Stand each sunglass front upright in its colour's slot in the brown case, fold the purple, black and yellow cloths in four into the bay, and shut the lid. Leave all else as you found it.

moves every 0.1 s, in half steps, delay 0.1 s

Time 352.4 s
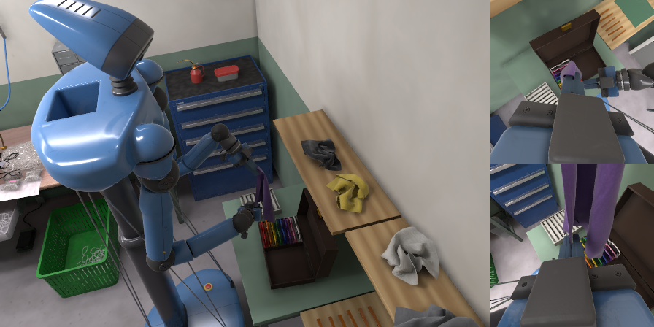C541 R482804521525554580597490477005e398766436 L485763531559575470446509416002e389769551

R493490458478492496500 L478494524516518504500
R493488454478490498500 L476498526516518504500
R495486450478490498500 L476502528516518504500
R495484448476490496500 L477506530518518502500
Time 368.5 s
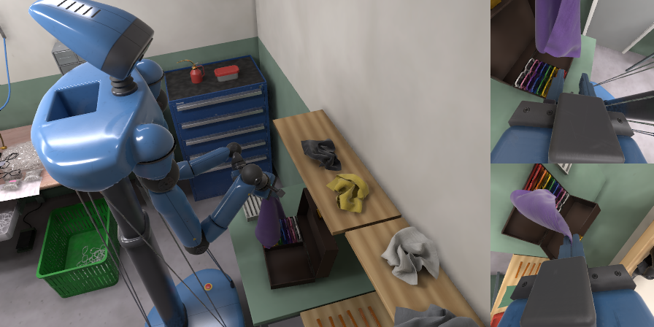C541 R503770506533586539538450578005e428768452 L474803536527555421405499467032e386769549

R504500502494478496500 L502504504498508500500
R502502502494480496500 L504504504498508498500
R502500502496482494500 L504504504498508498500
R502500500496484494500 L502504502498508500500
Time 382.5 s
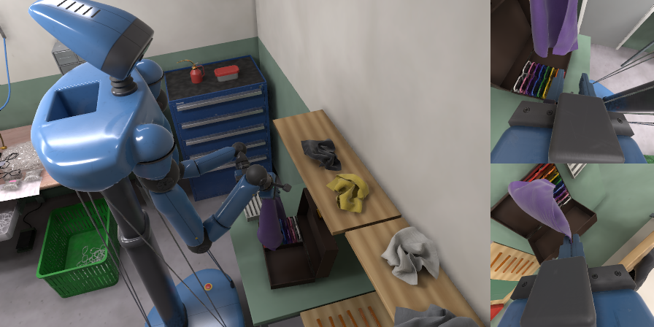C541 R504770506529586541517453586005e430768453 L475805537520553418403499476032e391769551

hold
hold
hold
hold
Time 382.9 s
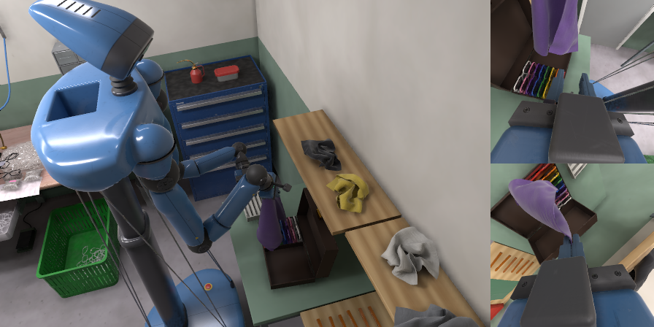C541 R504770507529586541517453586005e431768453 L475805537520553418403499476032e391769551

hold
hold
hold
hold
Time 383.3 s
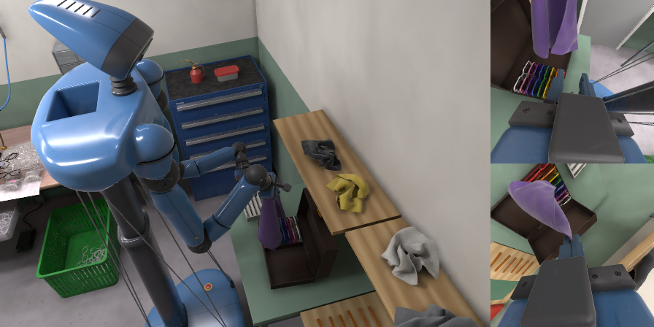C541 R504770506529586541517453586005e431768453 L475805537520553418403499476032e391769551

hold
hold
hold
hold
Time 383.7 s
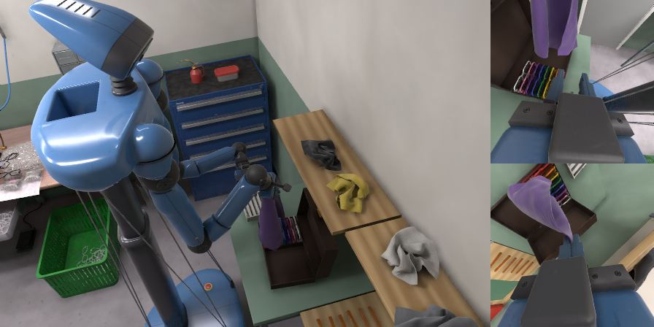C541 R504770507529586541518453586005e431768453 L475805537520553418403499476032e391769551

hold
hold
L508500498498508498506
L518500494498514498500
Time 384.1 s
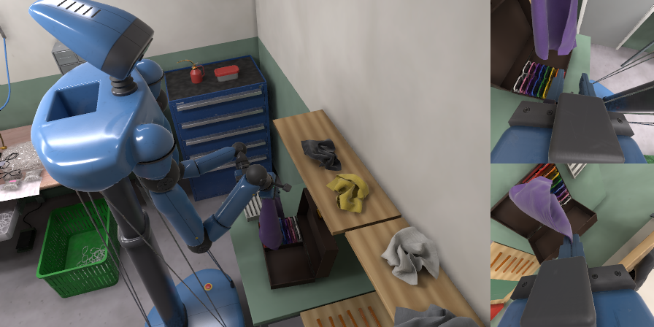C541 R504770507529586541517453586005e431768453 L476805537518552417402500478032e393769552

L524500492498518500500
L526500490496520502508
L528502488496522500500
L528504486496524500500
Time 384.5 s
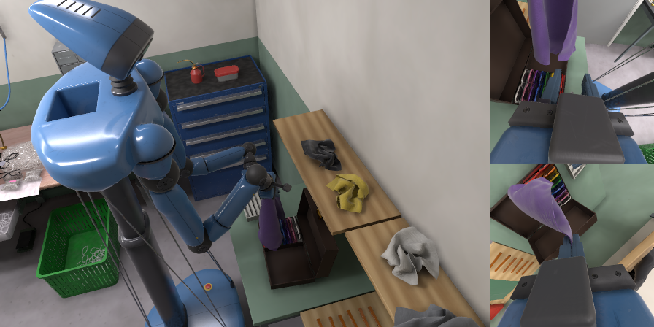C541 R504770507529586541517453586005e431768453 L481805535507550414400499491042e401769555

L528506482496526500500
L528506480498528500500
L524508476498528500500
L520512472496526500505
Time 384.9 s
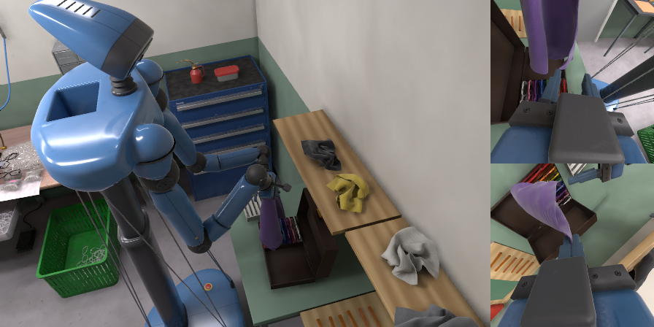C541 R504770506529586541518453586006e430768453 L488807530486548413401499515042e420764559

L515514468496518498500
L509514468500510498500
L503514470500504500500
L500512472500500500505
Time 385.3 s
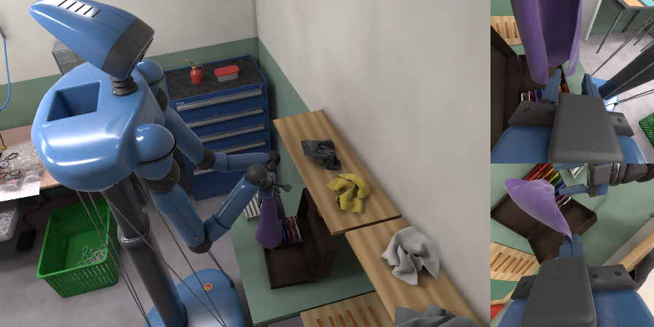C541 R504770507529586542518452586005e430768453 L490810523478546414403500525047e427762558

L498512476500500500497
L496510480
L500506488
L500502496
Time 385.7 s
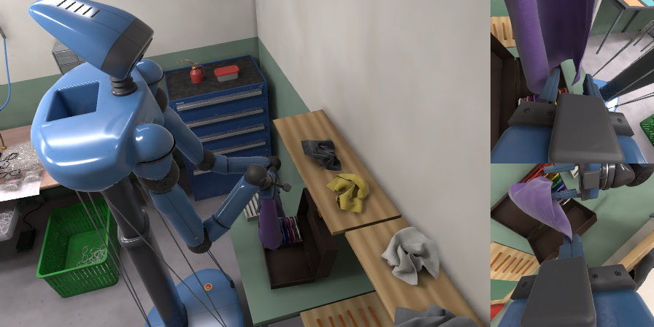C541 R504770507529586541517453586005e431768453 L490812518478546414403499525044e427762557

hold
hold
hold
hold
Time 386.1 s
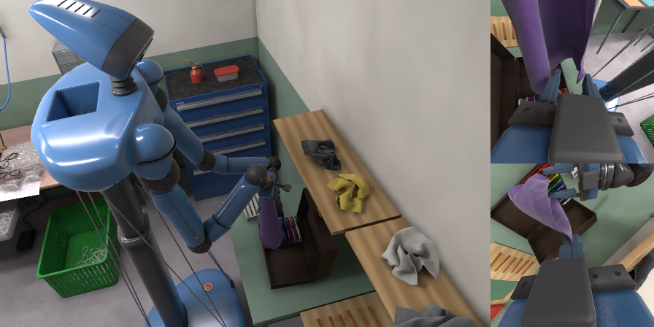C541 R504770506529586541517453586005e431768453 L490812518478546414403500525044e427762557

hold
hold
hold
hold
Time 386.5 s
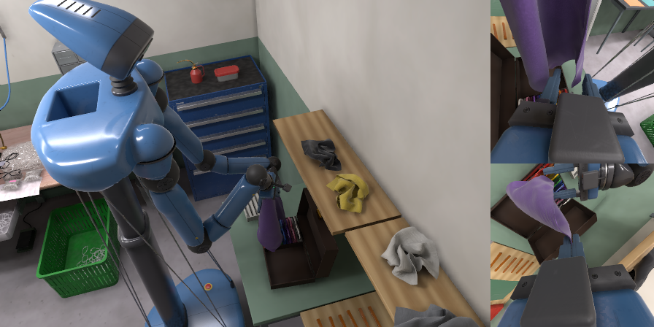C541 R504770506529586541517453586005e431768453 L490812518478546414403500525044e427762557

hold
hold
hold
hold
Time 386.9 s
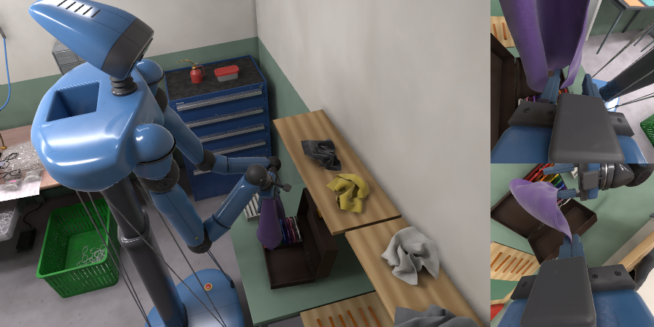C541 R504770507529586541517453586005e431768453 L490812518478546414403500525044e427762557

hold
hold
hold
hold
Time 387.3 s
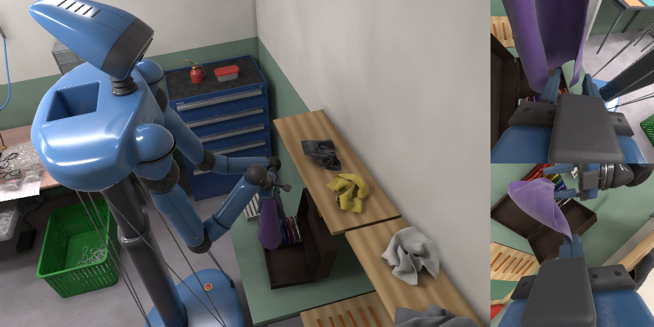C541 R504770506529586541517453586005e430768453 L490812518478546414403500525044e427762557

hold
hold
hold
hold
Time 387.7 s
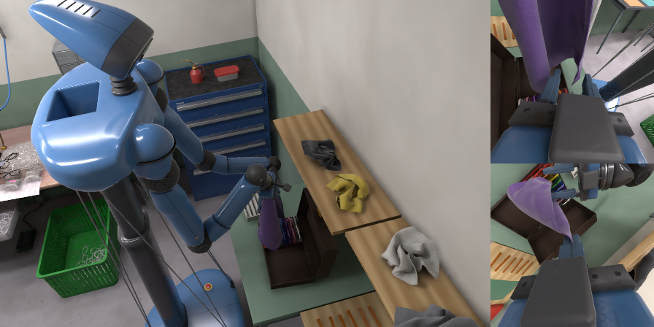C541 R504770507529586541518453586005e431768453 L490812518478546414403500525044e427762557

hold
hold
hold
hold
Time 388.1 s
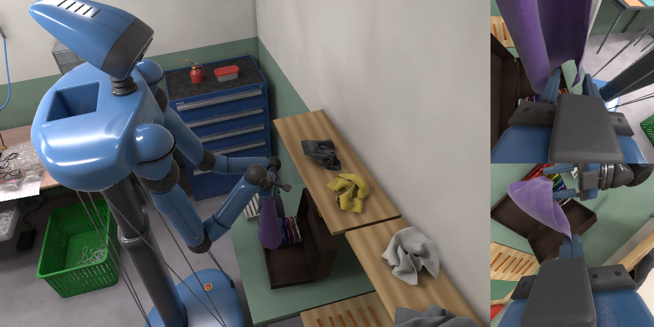C541 R504770506529586541517453586005e431768453 L490812518478546414403500525044e427762557

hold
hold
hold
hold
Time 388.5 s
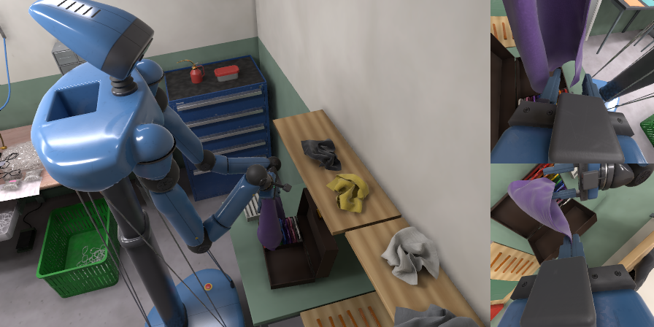C541 R504770506529586541517453586005e431768453 L490812518478546414403500525044e427762557

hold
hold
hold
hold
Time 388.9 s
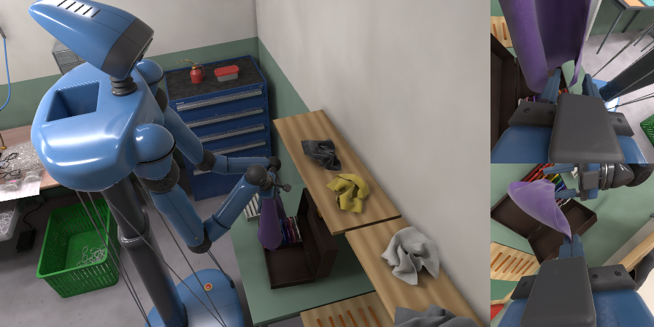C541 R504770507529586541517453586005e430768453 L490812518478546414403500525044e427762557

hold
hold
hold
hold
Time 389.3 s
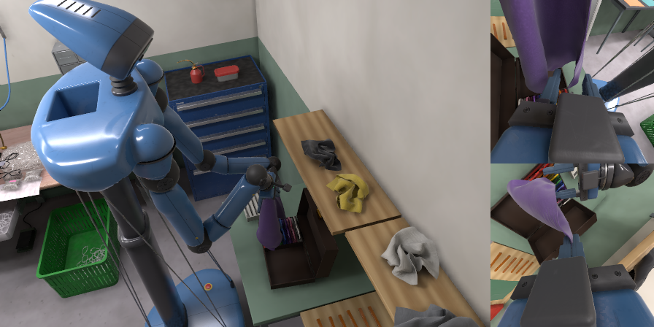C541 R504770507529586541517453586005e431768453 L490812518478546414403500525044e427762557

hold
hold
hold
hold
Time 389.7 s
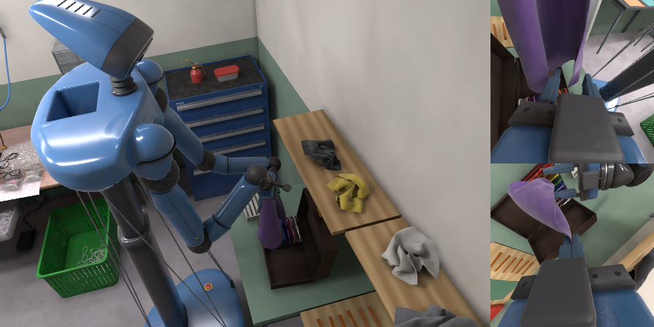C541 R504770507529586541517453586005e431768453 L490812518478546414403500525044e427762557

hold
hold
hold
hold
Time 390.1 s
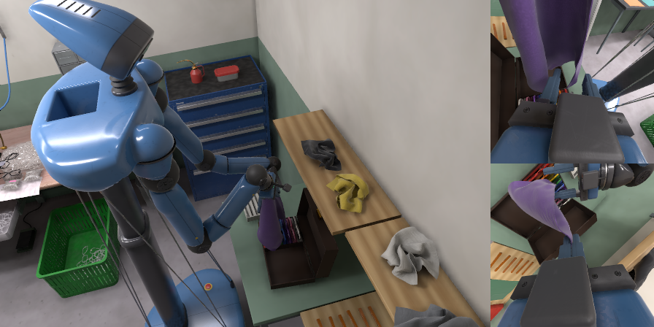C541 R504770506529586541517453587005e431768453 L490812518478546414403500525044e427762557

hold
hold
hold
R500500498498500500500
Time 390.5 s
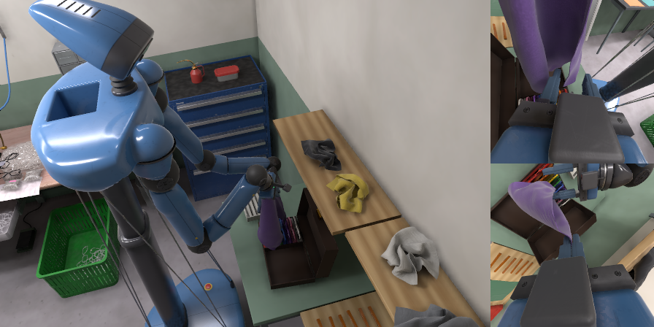C541 R504770507529586541518453586005e430768453 L490812518478546414403500525044e427762557

hold
hold
hold
hold
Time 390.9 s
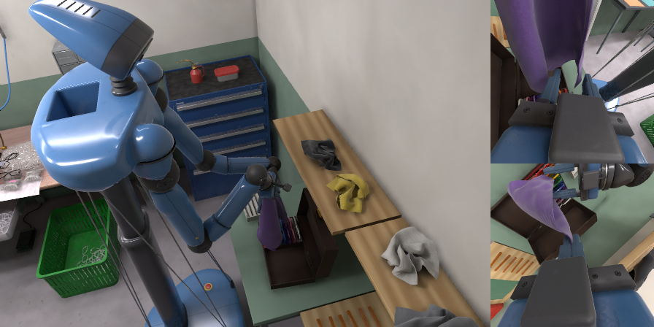C541 R504770506529586541517453587005e431768453 L490812518478546414403500525044e427762557

hold
hold
hold
hold
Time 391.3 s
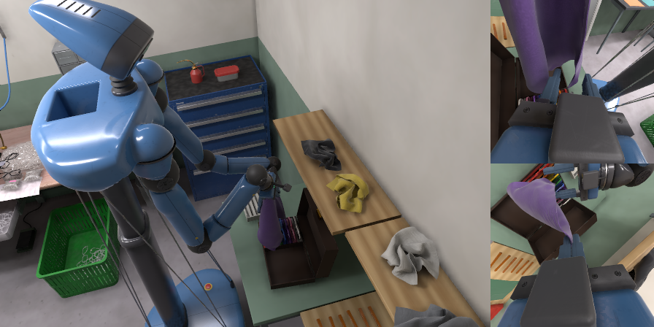C541 R504770506529587541517453587005e431768453 L490812518478546414403500525044e427762557

hold
hold
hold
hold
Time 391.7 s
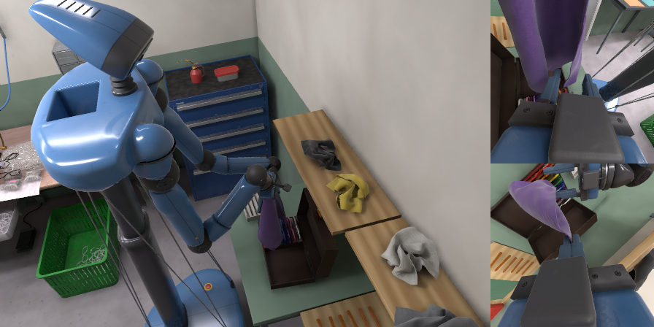C541 R504770506529586541517453587005e431768453 L490812518478546414403500525044e427762557

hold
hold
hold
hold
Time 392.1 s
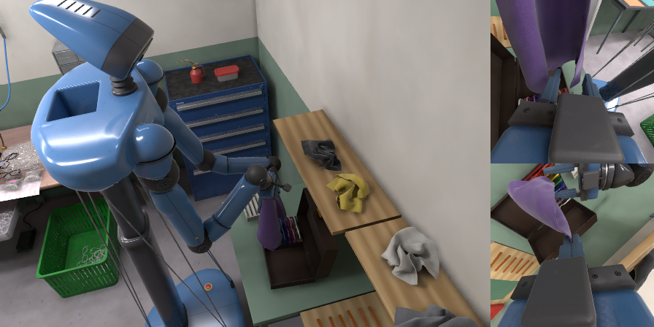C541 R504770506529587541517453587005e431768453 L490812518478546414403500525044e427762557

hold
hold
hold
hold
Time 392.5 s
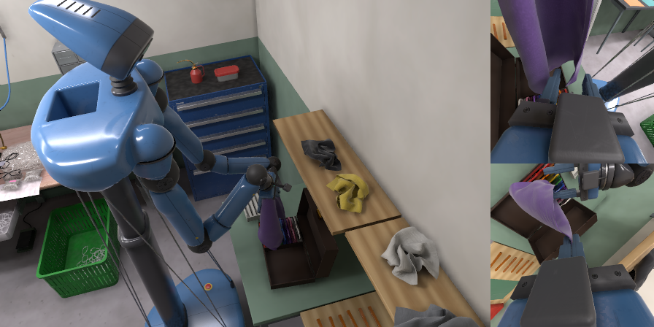C541 R504770506529586541517453587006e431768453 L490812518478546414403500525044e427762557

L500500500500500500460
L500500500500500500460
L500500500500500500460
L498498500500500500460
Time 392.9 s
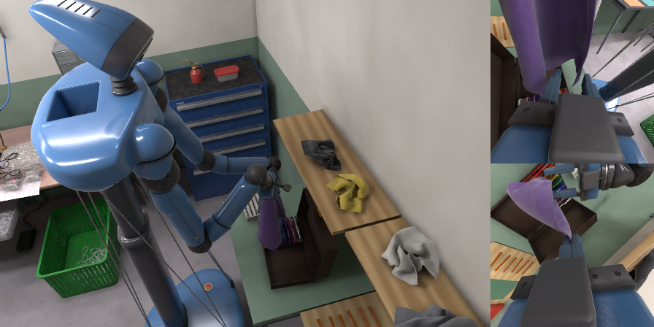C541 R504770506529586541517453587006e431768453 L490812518478546414403499525027e427762557

L498498500500500500473
L500500500
hold
hold
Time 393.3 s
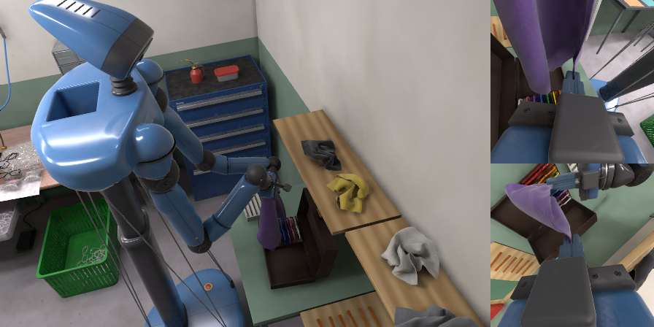C541 R504770506529587541517453587006e431768453 L490812518478546414403499525002e427762557

hold
hold
hold
hold
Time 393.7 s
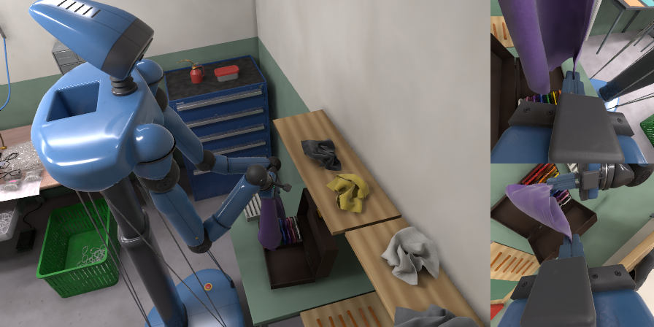C541 R504770506529586541517453587005e431768453 L490812518478546414403499525002e427762557

hold
hold
hold
hold
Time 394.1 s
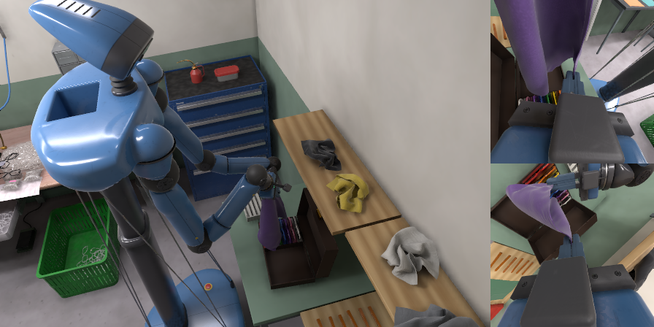C541 R504770506529586541517453587005e431768453 L490812518478546414403499525002e427762557

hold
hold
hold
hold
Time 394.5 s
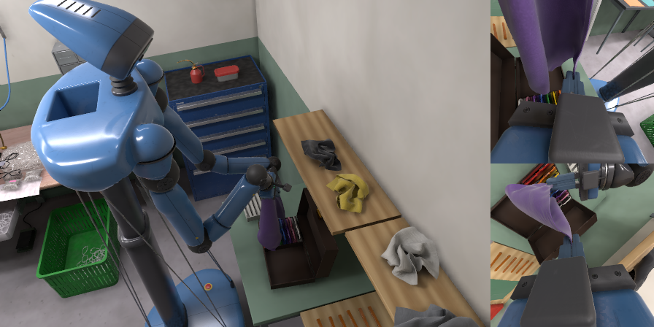C541 R504770506529586541517453587005e431768453 L490812518478546414403499525002e427762557

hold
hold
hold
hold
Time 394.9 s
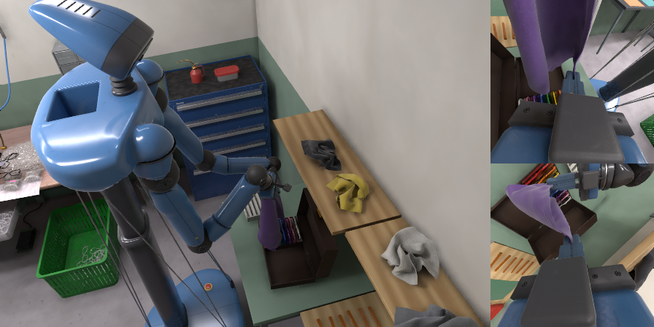C541 R504770506529586541517453587006e431768453 L490812518478546414403499525002e427762557

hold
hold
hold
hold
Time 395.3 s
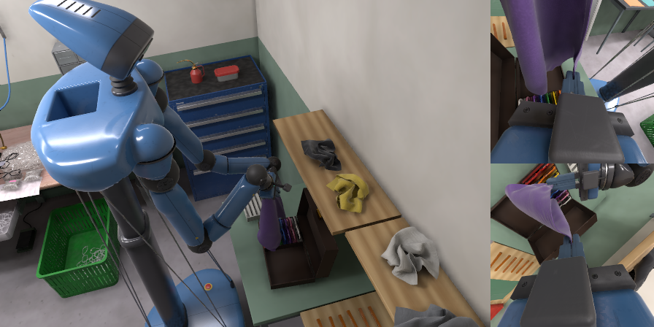C541 R504770506529586541517453587006e431768453 L490812518478546414403499525002e427762557

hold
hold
R496498498500504502500 L496496504504498498500
R494496494500510504500 L490492510510494498500
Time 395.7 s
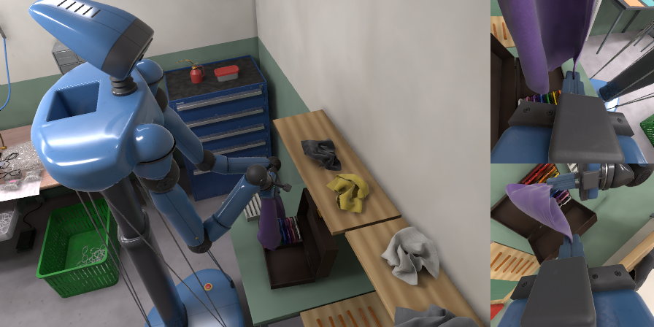C541 R504770506529587541519453586006e431768453 L489812519479547414403500524002e426762557

R492494490502512506500 L486488512512492498500
R490494490502512508500 L486486514512492496500
R488496488502514508500 L484484516512492496500
R488496488502516508500 L482484518514490496500
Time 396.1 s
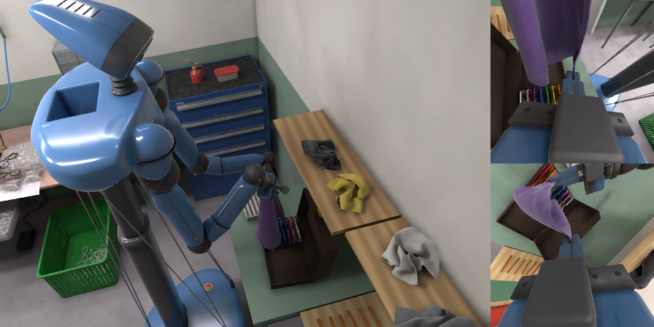C541 R502769504528587539530453583006e430768453 L486809522485556418402500518002e417765556

R488498486502518510500 L482484518514490496500
R486500484502518510500 L482482518516490496500
R484502482502518510500 L482480520516490496500
R482502482502520510500 L480478522516488496500
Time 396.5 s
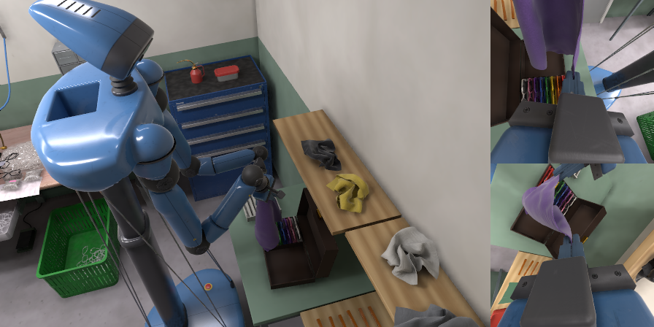C541 R499769501527589537543454578006e429768452 L483806526493565424401502511002e410767555

R482504484502522510500 L478476522518488496500
R480510482500522512500 L478476522520488496500
R480512484500520512500 L480476522518488496500
R478514484502520512500 L480476520518488496500
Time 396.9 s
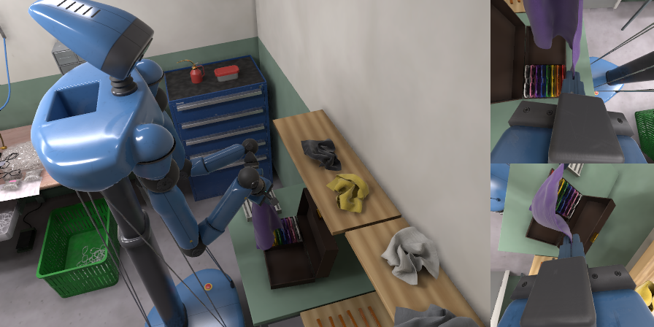C541 R494771497525591534560458568006e424769450 L478800531504576435400505501002e399769553

R478516484502522512500 L480474518520488496500
R476518484502522510500 L478474518520488494500
R476518488502522510500 L480476516518488494500
R476518488502520512500 L480478514518488496500
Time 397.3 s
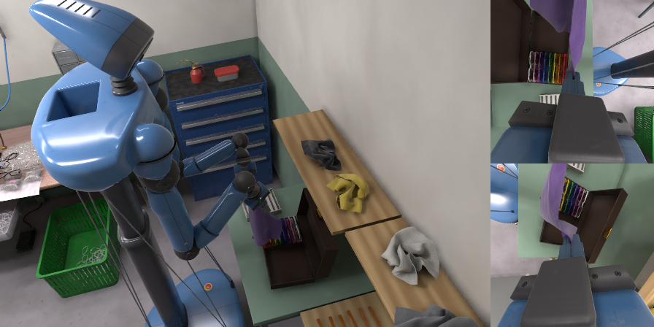C541 R490775494524592532572461557006e420769448 L474795535512584446401510493002e393769552

R476520490504520512500 L482480512518488496500
R476522492502520510500 L484480510518488496500
R478522494502520510500 L484482508518488496500
R478520496502518510500 L484484506516490496500
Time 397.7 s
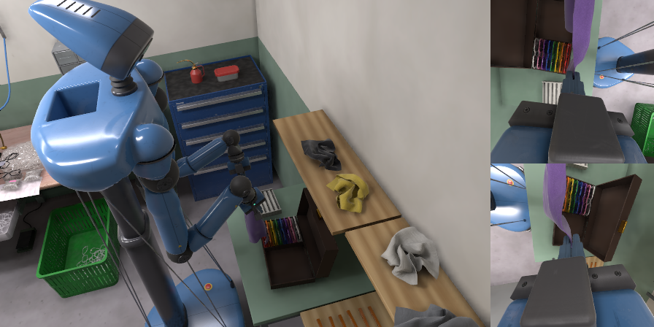C541 R484780492520593530585468542006e412769444 L469790538520590462402515485002e385769550

R478520496502516508500 L486488506516490496500
R480518496502516508500 L486490504516490496500
R482516496502516508500 L486490502514490496500
R484514496502514508500 L488490504512492496500
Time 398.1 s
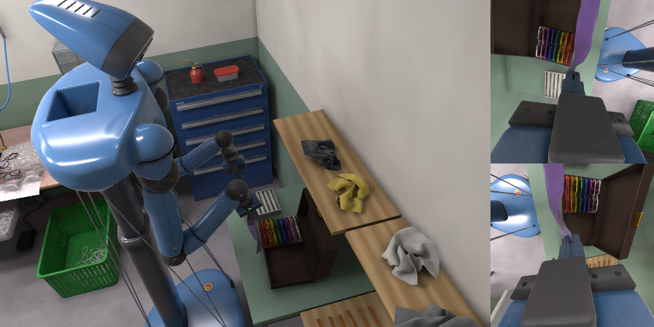C541 R480784491518594529591473531006e408768441 L466787539525593475404520479002e380769551

R486514498502512506500 L490492504510494498500
R488512500502510504500 L492494502508494498500
R494506500502506504500
R498500500500502502500 L500500500502498498500
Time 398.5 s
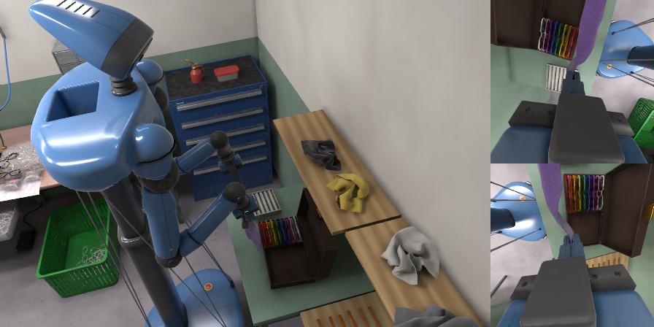C541 R477786491516594529594476524006e405768440 L464786540528594481406523477002e378768551

hold
R500500500 L500498500500500500500
hold
hold
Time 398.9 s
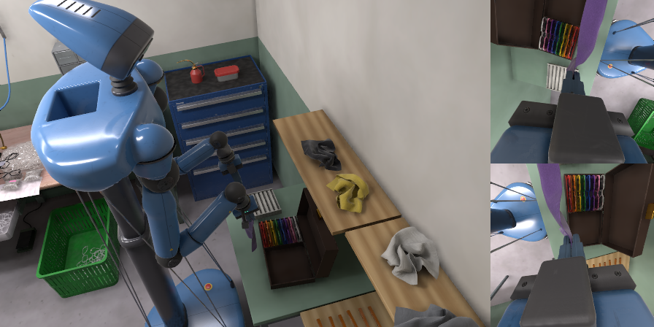C541 R477786491517594529594476523006e405768440 L465786540528594482406524477002e377768551

hold
hold
hold
L500500500
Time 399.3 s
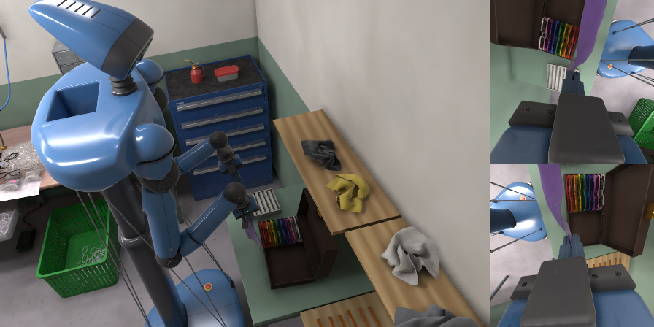C541 R477786491516594529594476523006e405768440 L465786540528594482406524477002e377768551

hold
hold
hold
hold
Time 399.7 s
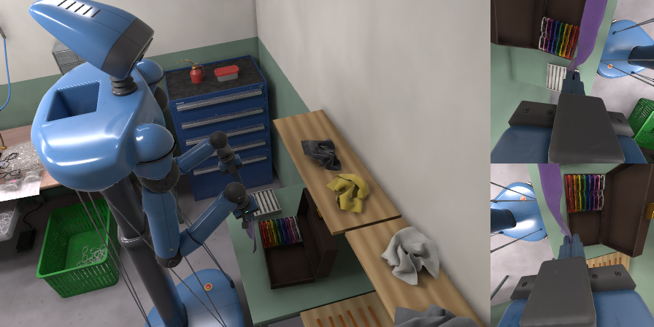C541 R477786491517594529594476523006e405768440 L465786540528594481406524477002e377768551

hold
hold
hold
hold
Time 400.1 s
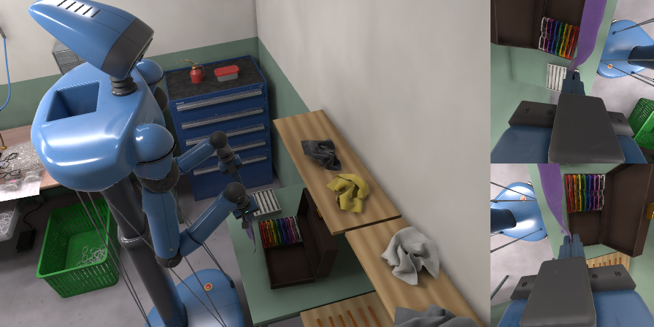C541 R477786491516594529594476524006e405768440 L464786540528594482406524477002e377768551

hold
hold
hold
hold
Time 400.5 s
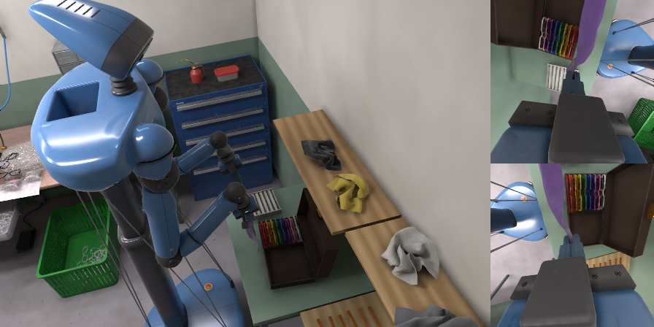C541 R477786491516594529594477524006e405768440 L464786540528594482406524477002e377768551

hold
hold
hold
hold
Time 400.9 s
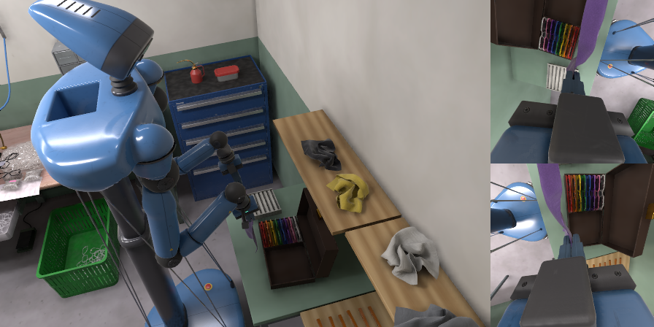C541 R477786491517594529594476523006e405768440 L464786540528594482406524477002e377768551

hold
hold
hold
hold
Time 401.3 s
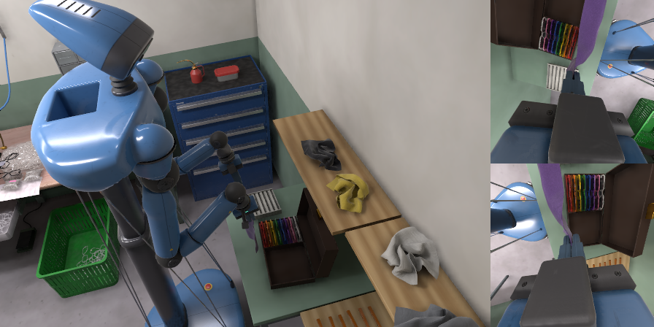C541 R477786491516594529594476523006e405768440 L465786540528594482406524477002e377768551

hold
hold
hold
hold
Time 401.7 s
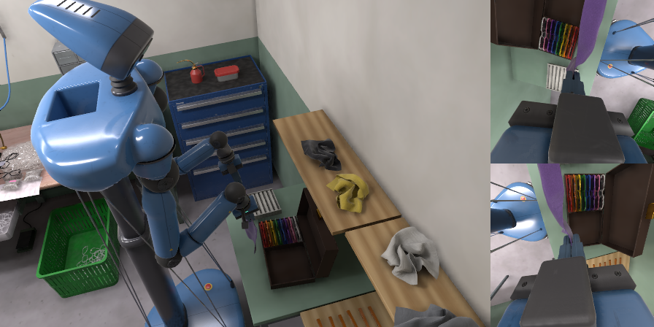C541 R477786491517594529594476523006e405768440 L464786540528594482406524477002e377768551

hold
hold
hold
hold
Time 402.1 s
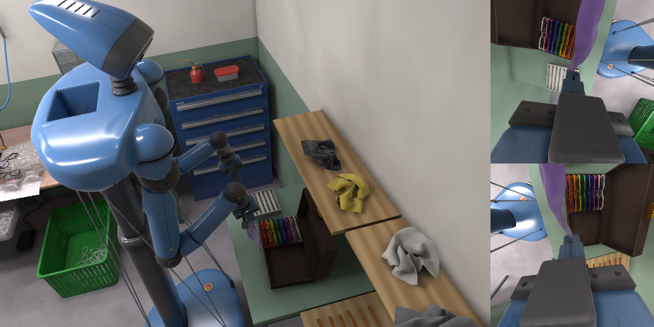C541 R477786491516594529594476524006e405768440 L465786540528594482406524477002e377768551

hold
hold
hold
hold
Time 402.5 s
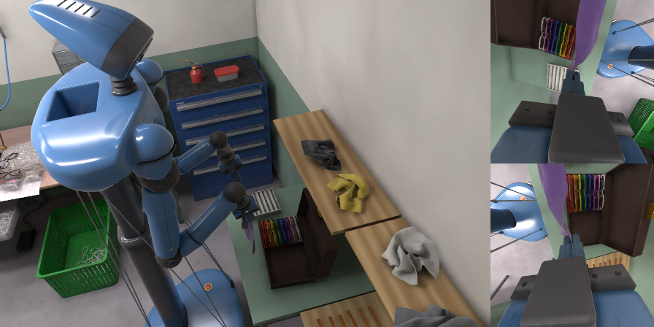C541 R477786491516594529594476524006e405768440 L464786540528594482406524477002e377768551

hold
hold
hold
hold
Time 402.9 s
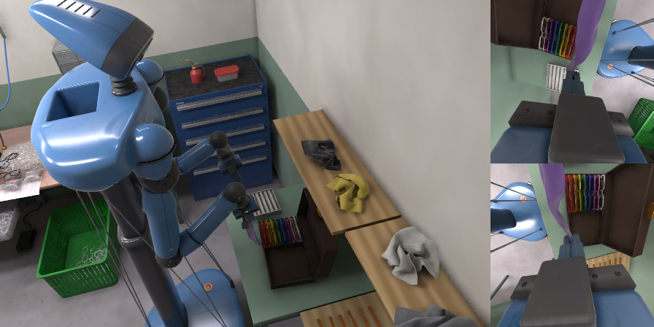C541 R477786491517594529594476523006e405768440 L464786540528594482406524477002e377768551

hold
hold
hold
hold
